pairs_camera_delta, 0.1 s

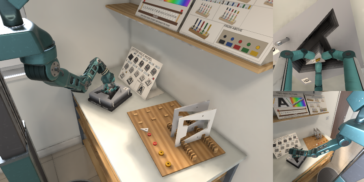R -204 2 1454, 1 81 58, -100 -3 6, 21, tips 0 -20 135, 16 9 135, -17 10 135. Base. Camera 1713, 1 -83 -55

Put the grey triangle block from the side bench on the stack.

position x=+1 y=+3 z=+0 rotation rx=-0.1 ry=+0.1 rz=+0.1 grip=-15 thumb thumb_x=+0 thumb_y=+6 thumb_z=-4 index index_x=-8 index_y=-7 index_z=-6 middle middle_x=+10 middle_y=-9 middle_z=-8 | base forward=+0 left=+0 turn_left=+0.0
